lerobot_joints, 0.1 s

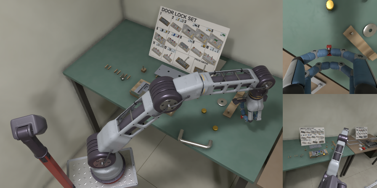R joints 89 41 59 0 80 -85, 331 -683 86, 0 0 -100, 100 -7 0, 5, tips 18 -12 131, 18 10 132, -18 6 129, -18 -6 129. Torso joints 186. Base. Camera -295 -185 1143, 64 -3 -77, -17 -98 -10
{"j1.pos": 89.0, "j2.pos": 40.5, "j3.pos": 59.4, "j4.pos": 0.0, "j5.pos": 80.2, "j6.pos": -85.3, "grip.pos": 4, "thumb_x.pos": 18.0, "thumb_y.pos": -11.6, "thumb_z.pos": 131.4, "index_x.pos": 18.4, "index_y.pos": 9.6, "index_z.pos": 131.9, "middle_x.pos": -18.4, "middle_y.pos": 6.1, "middle_z.pos": 129.1, "ring_x.pos": -18.4, "ring_y.pos": -6.2, "ring_z.pos": 129.3, "t1.pos": 185.6, "forward.pos": 0.0, "left.pos": 0.0, "turn_left.pos": 0.0}

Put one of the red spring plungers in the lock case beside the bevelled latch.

{"j1.pos": 85.5, "j2.pos": 32.7, "j3.pos": 72.5, "j4.pos": 0.0, "j5.pos": 75.1, "j6.pos": -89.3, "grip.pos": 0, "thumb_x.pos": 18.0, "thumb_y.pos": -6.2, "thumb_z.pos": 128.5, "index_x.pos": 18.4, "index_y.pos": 1.9, "index_z.pos": 127.5, "middle_x.pos": -18.4, "middle_y.pos": 2.1, "middle_z.pos": 127.0, "ring_x.pos": -18.4, "ring_y.pos": -2.1, "ring_z.pos": 127.1, "t1.pos": 185.6, "forward.pos": -0.1, "left.pos": 0.0, "turn_left.pos": 0.0}
